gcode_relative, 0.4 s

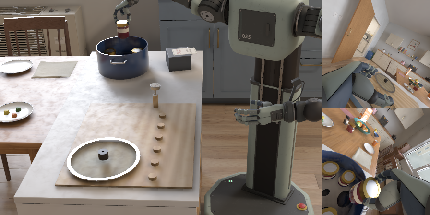R -40 -774 1017, 1 -1 -100, 15 -99 1, 49, tips 13 10 104, 20 73 105, 5 71 105, -8 36 47. L 488 134 1053, -17 -98 -14, -99 17 0, 71, tips 13 2 104, 17 -81 106, 3 -81 106, -11 -82 102. Base. Camera 1677 671 1792, -71 -51 -49, -56 82 -5

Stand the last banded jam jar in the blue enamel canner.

T1 G91 G1 X-0.9 Y-1.1 Z-39.9 A-0.4 B-0.4 C0.0 S34.1
T2 G91 G1 X-0.2 Y-0.3 Z0.1 A0.0 B0.0 C0.0 S70.6
